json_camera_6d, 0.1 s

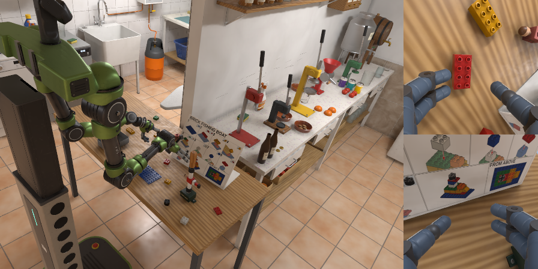R -101 135 1753, 56 59 57, 55 24 -80, 51, tips 0 -34 146, 12 33 147, -12 34 146. L -322 23 1942, 20 63 75, 96 -29 -1, 50, tips 0 34 145, 12 -33 147, -12 -33 147. Base. Camera 1259, 12 -81 -58
{"right": {"position": [-0.101, 0.135, 1.753], "rotation": [0.614, -0.766, 0.191, 0.553, 0.244, -0.797], "gripper": 0.051, "thumb": [0.000, -0.034, 0.146], "index": [0.012, 0.033, 0.147], "middle": [-0.012, 0.034, 0.146]}, "left": {"position": [-0.322, 0.023, 1.942], "rotation": [-0.212, -0.723, 0.658, 0.958, -0.288, -0.008], "gripper": 0.050, "thumb": [0.000, 0.034, 0.145], "index": [0.012, -0.033, 0.147], "middle": [-0.012, -0.033, 0.147]}, "base": [0.000, 0.000, 0.000]}

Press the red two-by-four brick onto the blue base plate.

{"right": {"position": [-0.101, 0.135, 1.753], "rotation": [0.614, -0.766, 0.191, 0.553, 0.244, -0.797], "gripper": 0.051, "thumb": [0.000, -0.034, 0.146], "index": [0.012, 0.033, 0.146], "middle": [-0.012, 0.034, 0.146]}, "left": {"position": [-0.319, 0.029, 1.952], "rotation": [-0.200, -0.663, 0.721, 0.979, -0.165, 0.120], "gripper": 0.041, "thumb": [0.000, 0.031, 0.145], "index": [0.012, -0.030, 0.147], "middle": [-0.012, -0.030, 0.147]}, "base": [0.000, 0.000, 0.000]}
